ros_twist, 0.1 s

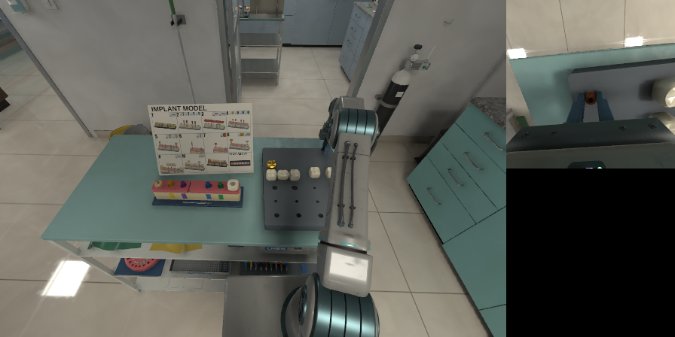R 709 -191 56, -1 1 -100, -100 4 1, 20. Base. Camera 2 149 736, 66 -1 -75, -2 -100 0

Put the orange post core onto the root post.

twist: {linear: {x: 0.000, y: 0.000, z: 0.000}, angular: {x: 0.00, y: 0.00, z: 0.00}}
gripper: {position: 0.000}
cmd_vel: {linear: {x: 0.000, y: 0.000}, angular: {z: 0.00}}
